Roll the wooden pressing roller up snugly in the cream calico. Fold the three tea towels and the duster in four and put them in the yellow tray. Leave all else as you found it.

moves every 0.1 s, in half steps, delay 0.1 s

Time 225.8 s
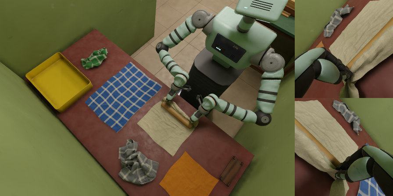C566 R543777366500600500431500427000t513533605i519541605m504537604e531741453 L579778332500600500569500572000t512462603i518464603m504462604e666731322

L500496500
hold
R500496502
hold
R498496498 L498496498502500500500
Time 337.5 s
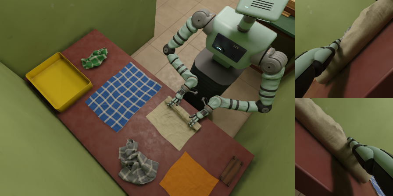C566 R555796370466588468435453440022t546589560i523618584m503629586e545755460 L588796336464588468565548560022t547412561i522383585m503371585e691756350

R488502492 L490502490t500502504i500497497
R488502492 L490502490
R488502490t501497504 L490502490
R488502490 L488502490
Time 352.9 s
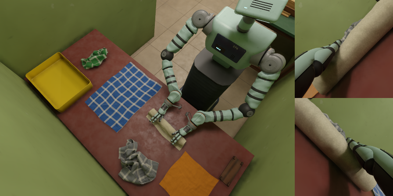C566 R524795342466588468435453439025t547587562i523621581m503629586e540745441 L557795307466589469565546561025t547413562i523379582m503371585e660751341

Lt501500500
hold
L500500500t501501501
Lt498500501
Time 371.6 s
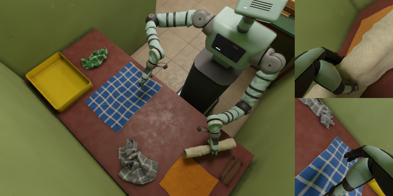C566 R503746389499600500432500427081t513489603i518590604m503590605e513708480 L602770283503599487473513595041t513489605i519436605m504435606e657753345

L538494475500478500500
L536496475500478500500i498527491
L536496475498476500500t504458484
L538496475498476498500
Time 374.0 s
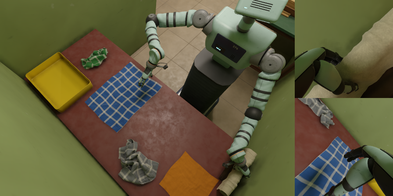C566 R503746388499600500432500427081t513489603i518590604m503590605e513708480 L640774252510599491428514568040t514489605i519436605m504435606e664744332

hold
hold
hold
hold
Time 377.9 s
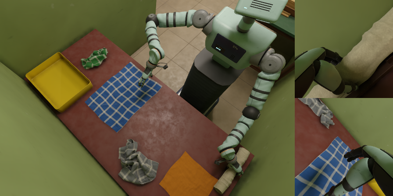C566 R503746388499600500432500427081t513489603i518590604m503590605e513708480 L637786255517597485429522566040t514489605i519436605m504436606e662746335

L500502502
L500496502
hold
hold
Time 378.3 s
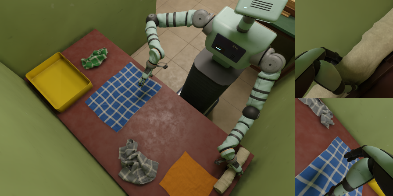C566 R503746389499600500432500427081t513489603i518590604m503590605e513708480 L637786255517597485429522566040t514488605i519436605m504436606e662746335

L502496502
hold
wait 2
L502496502500502502500
L502496502503502506500
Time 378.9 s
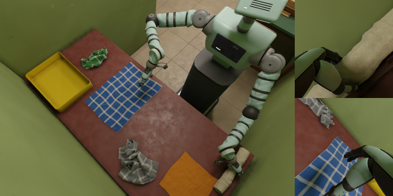C566 R503746389499600500431500427081t513489603i518590604m503590605e513708480 L637786255517597485429522566040t514488605i519436605m504436606e662746335

L502496500506500509500
L502496500508500509500
L502494502510500508500
L502494502508500511500
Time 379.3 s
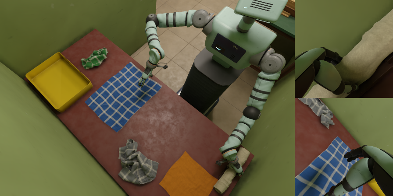C566 R503746389499600500432500427081t513489603i518590604m503590605e513708480 L637786255511599490428515568040t514488605i519436605m504436606e663746334

L502496500508500511500
L504496499508500509500
L504494501507500507500
L502496502505500507500
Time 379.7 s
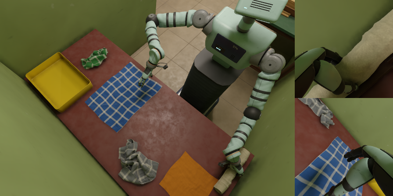C566 R503746388499600500432500427081t513489603i518590604m503590605e513708480 L637786255504600495427506569040t514488605i519436605m504436606e663745334

hold
hold
hold
Lt502460487i498527492m500517495
Lt501470493i499518496m500510497
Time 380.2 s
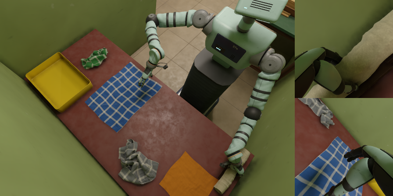C566 R503746388499600500431500427081t513489603i518590604m503590605e513708480 L637786255501600498427502569040t514488605i519436605m504436606e663745333

Lt499494501i500498501m500495500
Lt499512500i500485500m500486500
Lt499516499i500483499m500483499
Lt499517499i500485499m500486499
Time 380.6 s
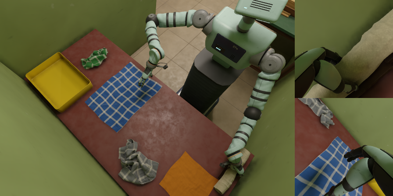C566 R503746389499600500431500427081t513489603i518590604m503590605e513708480 L637786255501600498427502569046t513489605i518431606m503430606e663745333

Lt500508499i500494499m500494499
Lt500502500i500499500
Lt500499500
Li500501500
hold
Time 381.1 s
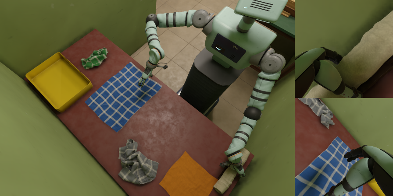C566 R503746389499600500432500427081t513489603i518590604m503590605e513708480 L637786255501600498427502569072t512503605i518419605m503418605e663745333

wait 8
L502486502502500500500
L502472502
L500454502
L497440505500502500500
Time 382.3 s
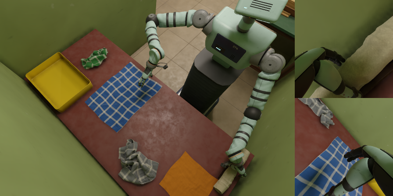C566 R503746388499600500432500427081t513489603i518590604m503590605e513708480 L637782255501600499427502569072t512503605i518419605m503418605e663745333

L488438512502508500500
L479444522502514502500
L468456528502520502500e495506507
L463466533502526500500e497506507
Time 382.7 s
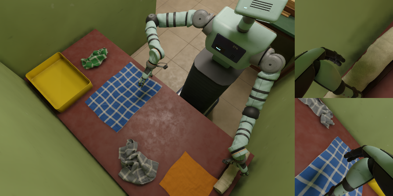C566 R503746389499600500431500427081t513489603i518590604m503590605e513708480 L633770258500600500433500574072t512503605i518419605m503418605e661745334

L461476533502528500500
L459486532500530502500
L458490530500530502500
L458490528500528500500
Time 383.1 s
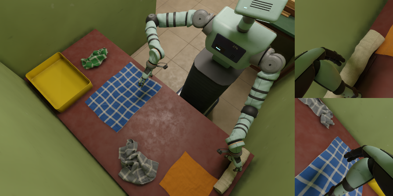C566 R503746389499600500432500427081t513489603i518590604m503590605e513708480 L623766266500600500454500589072t512503605i518419605m503418605e661748337

L458492526500528500500
L458492526500530502500
L459492523500530502500e503496495
L459492521502528500500e503492491
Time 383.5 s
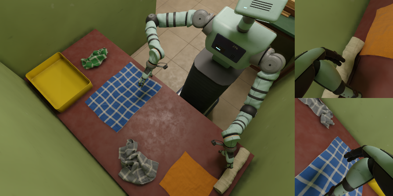C566 R503746389499600500432500427081t513489603i518590604m503590605e513708480 L613764271500600500475500597072t512503605i518419605m503418605e661748338

L459492519500528500500
L456494518500530502500
L456494516500530502500
L458494515500528500500
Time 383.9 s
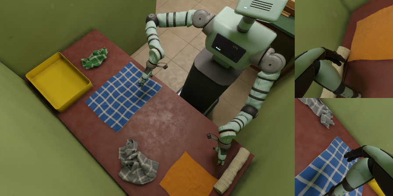C566 R503746389499600500432500427081t513489603i518590604m503590605e513708480 L604764274500600500494500600072t512503605i518419605m503418605e661747337

L458496515500528500500
L458496513500530502500
L457494512500530502500
L459496511500528502500
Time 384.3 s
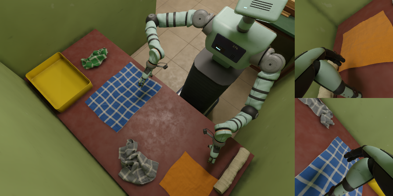C566 R503746389499600500432500427081t513489603i518590604m503590605e513708480 L593763277500600500520500598072t512503605i518419605m503418605e659745334

L469498509500522500500
L479496506500514500500
L490496504500508502500
hold
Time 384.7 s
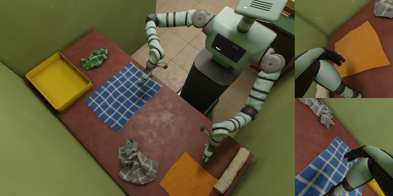C566 R503746389499600500431500427081t513489603i518590604m503590605e513708480 L587763279500600500531500595072t512503605i518419605m503418605e657743333

hold
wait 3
L504498499
hold
hold
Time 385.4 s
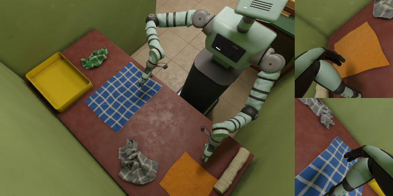C566 R503746389499600500431500427081t513489603i518590604m503590605e513708480 L587763278500600500532500595072t512503605i518419605m503418605e658743333

hold
L493502497502502500500t500495500i500506500m500506500
L484508493502506500500t500489500i500512500m500511500
L476516490502512498500t500489500i500512500m500512500
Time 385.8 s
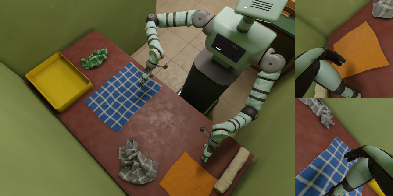C566 R503746389499600500431500427081t513489603i518590604m503590605e513708480 L586765278500600501534499594062t513498605i518424605m503423605e657742333

L469522487504514497500t500489500i500512500m500512500
L467528485504514499500t500489500i500510500m500512500
L469532485502516500500t500490500i500505500m500505500
L474534488502514500500t500497500i500504500m500505500
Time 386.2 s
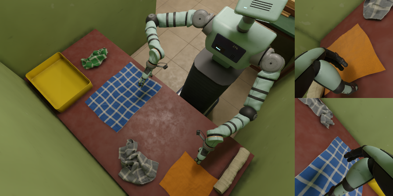C566 R503746389499600500432500427081t513489603i518590604m503590605e513708480 L579771275502600504543496590038t513487605i518437605m503436605e653739331

L478536490502512502500t500497500
L481542493502512502500t500497499i500504499
L485542495500510500500t501485497i500510498m500505499
L491544497498508500500t500499500i500500501m500501500
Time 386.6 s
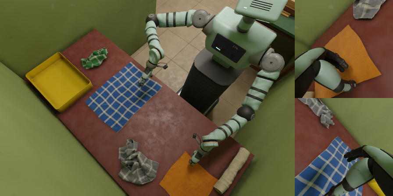C566 R503746389499600500431500427081t513489603i518590604m503590605e513708480 L574780272503600505551494586029t513482604i518440605m503439605e648736331

L496544499i500497501m500499500
L498534500500504502500
L500520500
L502508500
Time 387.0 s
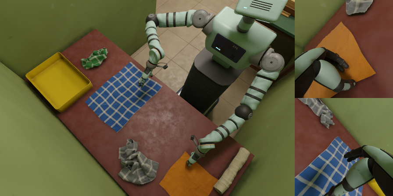C566 R503746389499600500432500427081t513489603i518590604m503590605e513708480 L572789272503600505555494584029t512481605i518440605m503439605e645735332

hold
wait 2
L502498502
L502500502
hold
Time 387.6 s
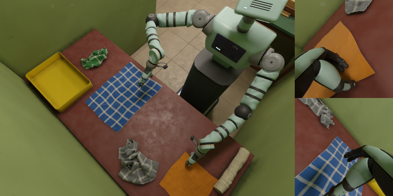C566 R503746389499600500431500427081t513489603i518590604m503590605e513708480 L572790271503600505554495584030t512482605i518439605m503439605e644735332

L505498503
L505500503
L502500502
L502500502
hold
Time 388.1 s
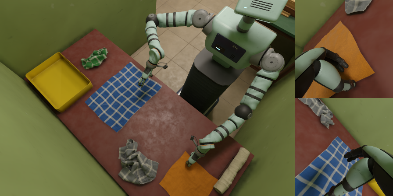C566 R503746389499600500432500427081t513489603i518590604m503590605e513708480 L572790272503600504554495584030t512482605i518439605m503439605e644735332

hold
L505500505
L510500508
L515500516
L520500523
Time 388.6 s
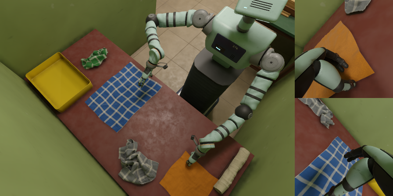C566 R503746389499600500432500427081t513489603i518590604m503590605e513708480 L574790273503600504554495584030t512482605i518439605m503439605e647737332

L526500530
L527500536i500501500
L525500540
L525500540
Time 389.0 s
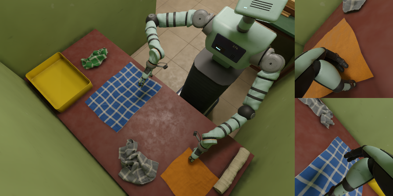C566 R503746389499600500432500427081t513489603i518590604m503590605e513708480 L578790279502600504554495584030t512482605i518439605m503439605e653743334

L523500541
L522500543
L520498543
L518498544
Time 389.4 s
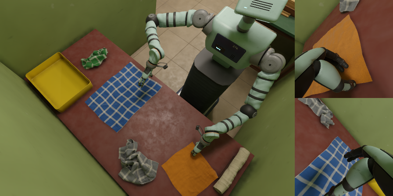C566 R503746389499600500432500427081t513489603i518590604m503590605e513708480 L582790288502600504554495584030t512482605i518440605m503439605e660749338

L514500544
L510498545
L506498546
L502498544
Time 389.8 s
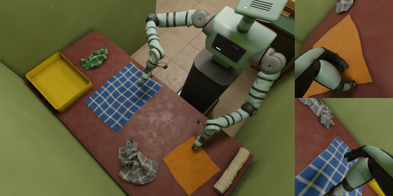C566 R503746389499600500432500427081t513489603i518590604m503590605e513708480 L585790298503600504554495584030t512482605i518440605m503439605e665753343

L498498545
L496500545
L493500544
L491500544
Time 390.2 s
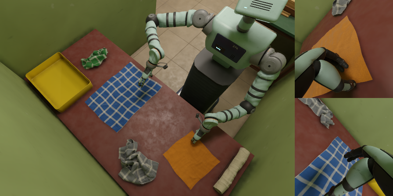C566 R503746389499600500432500427081t513489603i518590604m503590605e513708480 L584790308503600504554495584030t512482605i518440605m503439605e666757348

L491500544
L489500543i500499500
L487500543
L487500543
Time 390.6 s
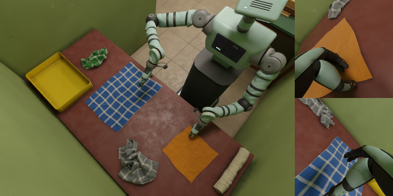C566 R503746389499600500432500427081t513489603i518590604m503590605e513708480 L581790317503600504554495584030t512482605i518439605m503439605e664760353

L487500543
L485500543
L485500541
L483500542i501501500
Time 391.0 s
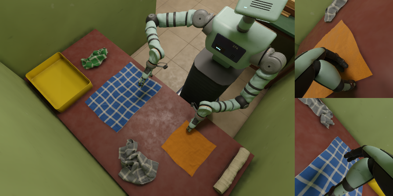C566 R503746389499600500432500427081t513489603i518590604m503590605e513708480 L578790326503600504554495584030t512482605i517439605m503439605e661762359

L481498542
L483500540
L483500540
L481500540
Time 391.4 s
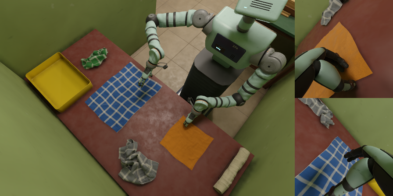C566 R503746389499600500431500427081t513489603i518590604m503590605e513708480 L573790336503600504554495584030t512482605i518439605m503439605e656763366

L482500538
L481500540
L481500540i499500500
L480500538
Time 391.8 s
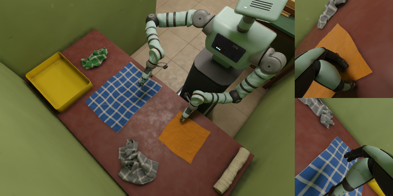C566 R503746389499600500431500427081t513489603i518590604m503590605e513708480 L569790344503600504554495584030t512482605i518440605m503439605e653763369

L478500538
L478500538
L478500538
L476500537
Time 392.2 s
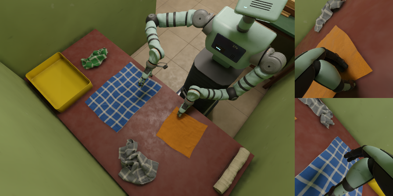C566 R503746389499600500431500427081t513489603i518590604m503590605e513708480 L563791352503600504554495584030t512482605i517440605m503439605e649763374

L476500537
L476500537m500500501
L477500532i501500501
L479500530e476490500
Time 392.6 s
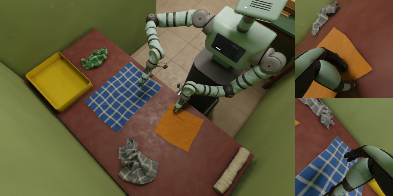C566 R503746389499600500431500427081t513489603i518590604m503590605e513708480 L557790361503600504554495584030t512482605i517440605m503440605e642761380

L482500525e480490489
L489500516i501500500
L493500509
hold
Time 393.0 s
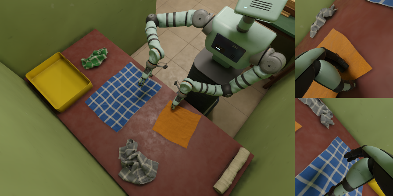C566 R503746389499600500432500427081t513489603i518590604m503590605e513708480 L554790365503600504554495584030t512482605i518440606m503440606e640760379

hold
Lm501499500
L502500500
R504500499t500505501i500491501m500494500 L504494499t500505500i500494499m500494499e498496486
R508506501500498500500t500511501i500485501m500488500 L506480497500502500500i499493499m500492499e498496478
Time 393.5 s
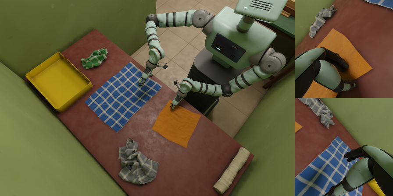C566 R503746389499600500432500427081t513490604i518587605m503588605e513708480 L554790365503600504554495584032t512483605i518439606m504438605e639759378

R518518497500496498500t500512501i500486501m500487500 L513468494498502500500m500495500e502498475
R531536493500494498500t500513500i500488500m500488500 L524462488496500501500i499499500m500499500e510502474
R547546488500492500500t500512500i500490500m500488500 L537464481496498503500e523504470
R560552481500492500500t500511500i500495500m500490500 L552474473496496503500e537508465
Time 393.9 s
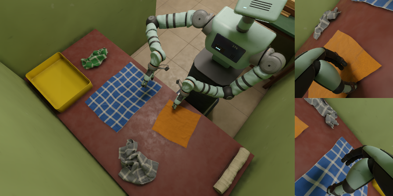C566 R507753388500600500434500425056t513504605i518571605m503574605e514711480 L557784363502600502555497584040t512487605i517434605m504434605e640759374

R567552476500492500500t500505500i500496500m500495500 L562482469e546514474
R570550471500490500500t500499500i500499500m500499500 L565486466498496500500e550516485
R570548470500490500500t500508499i500493499m500498499 L565488466e551514491
R572546469498492500500t500501500i500499500m500498500 L564492469e551512491
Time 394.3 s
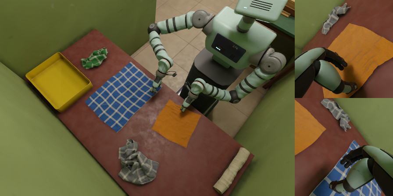C566 R522765382500600500440500420044t513510605i518567605m503567605e517721474 L570780356500600501553499585040t512487605i517434605m504434605e651762369

R573542467498492500500t500508500i500495500m500497500 L562498469500498500500e553508479
R573536465500492500500t500499500i500502500m500500501 L560502469e554504472
R575532463500492500500i500502500 L557504468e553500477
R576530460500492500500 L556506470e555498480
